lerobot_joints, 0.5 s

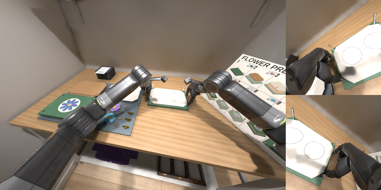R joints 78 51 -55 99 51 -80 49, 615 -281 34, 3 7 -100, 99 -16 2, 43, tips 15 7 125, 15 86 126, 6 44 74, -10 40 66, -21 39 60. L joints 83 5 -57 73 37 -83 46, 654 -38 36, 1 -6 -100, -99 16 -2, 42, tips 15 -7 124, 15 -86 125, 6 -43 74, -10 -40 66, -21 -39 59. Torso joints 165. Base. Head 0 30. Camera 182 -2 432, 76 0 -65, 0 -100 0
{"right_j1.pos": 77.5, "right_j2.pos": 50.9, "right_j3.pos": -54.6, "right_j4.pos": 98.5, "right_j5.pos": 51.2, "right_j6.pos": -79.9, "right_j7.pos": 49.4, "right_grip.pos": 45, "right_thumb_x.pos": 15.2, "right_thumb_y.pos": 7.1, "right_thumb_z.pos": 124.7, "right_index_x.pos": 15.4, "right_index_y.pos": 86.3, "right_index_z.pos": 125.5, "right_middle_x.pos": 6.2, "right_middle_y.pos": 43.6, "right_middle_z.pos": 74.3, "right_ring_x.pos": -9.8, "right_ring_y.pos": 40.0, "right_ring_z.pos": 66.1, "right_little_x.pos": -21.5, "right_little_y.pos": 38.9, "right_little_z.pos": 59.8, "left_j1.pos": 83.1, "left_j2.pos": 5.1, "left_j3.pos": -57.3, "left_j4.pos": 73.0, "left_j5.pos": 36.6, "left_j6.pos": -83.2, "left_j7.pos": 45.6, "left_grip.pos": 44, "left_thumb_x.pos": 15.1, "left_thumb_y.pos": -7.3, "left_thumb_z.pos": 124.2, "left_index_x.pos": 14.8, "left_index_y.pos": -85.9, "left_index_z.pos": 125.2, "left_middle_x.pos": 6.4, "left_middle_y.pos": -43.4, "left_middle_z.pos": 74.4, "left_ring_x.pos": -10.2, "left_ring_y.pos": -39.9, "left_ring_z.pos": 65.8, "left_little_x.pos": -21.4, "left_little_y.pos": -39.0, "left_little_z.pos": 59.5, "t1.pos": 164.9, "forward.pos": 0.0, "left.pos": 0.0, "turn_left.pos": 0.0, "pan.pos": 0.1, "tilt.pos": 29.6}

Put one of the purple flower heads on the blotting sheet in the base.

{"right_j1.pos": 80.3, "right_j2.pos": 50.4, "right_j3.pos": -54.1, "right_j4.pos": 98.4, "right_j5.pos": 53.0, "right_j6.pos": -82.6, "right_j7.pos": 48.6, "right_grip.pos": 45, "right_thumb_x.pos": 15.0, "right_thumb_y.pos": 7.2, "right_thumb_z.pos": 124.7, "right_index_x.pos": 16.3, "right_index_y.pos": 87.0, "right_index_z.pos": 125.5, "right_middle_x.pos": 6.1, "right_middle_y.pos": 43.6, "right_middle_z.pos": 73.8, "right_ring_x.pos": -9.8, "right_ring_y.pos": 40.0, "right_ring_z.pos": 66.2, "right_little_x.pos": -20.6, "right_little_y.pos": 39.0, "right_little_z.pos": 59.5, "left_j1.pos": 85.8, "left_j2.pos": 5.4, "left_j3.pos": -57.3, "left_j4.pos": 73.0, "left_j5.pos": 38.8, "left_j6.pos": -84.8, "left_j7.pos": 45.6, "left_grip.pos": 44, "left_thumb_x.pos": 14.8, "left_thumb_y.pos": -6.7, "left_thumb_z.pos": 124.3, "left_index_x.pos": 14.8, "left_index_y.pos": -86.1, "left_index_z.pos": 125.2, "left_middle_x.pos": 6.5, "left_middle_y.pos": -43.5, "left_middle_z.pos": 74.5, "left_ring_x.pos": -10.2, "left_ring_y.pos": -39.9, "left_ring_z.pos": 65.6, "left_little_x.pos": -20.7, "left_little_y.pos": -38.9, "left_little_z.pos": 58.7, "t1.pos": 164.9, "forward.pos": 0.1, "left.pos": 0.1, "turn_left.pos": 0.0, "pan.pos": 0.1, "tilt.pos": 29.6}
